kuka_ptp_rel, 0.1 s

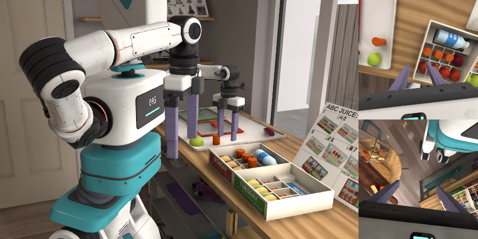R joints 146 48 -108 116 -46 98 -115, 316 -197 1098, 0 0 -100, 0 100 0, 128. L joints 77 97 -68 129 -83 96 95, 293 407 911, 0 0 -100, 89 -46 0, 58. Torso joints 298. Base. Camera 578 -937 1394, -33 90 -29, 94 34 0

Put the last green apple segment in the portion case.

R: PTP_REL {A1 -0.01, A2 -0.02, A3 -0.01, A4 0.05, A5 -0.01, A6 -0.05, A7 0.04}
L: PTP_REL {A1 2.29, A2 5.60, A3 -2.97, A4 0.71, A5 0.03, A6 -0.93, A7 2.65}
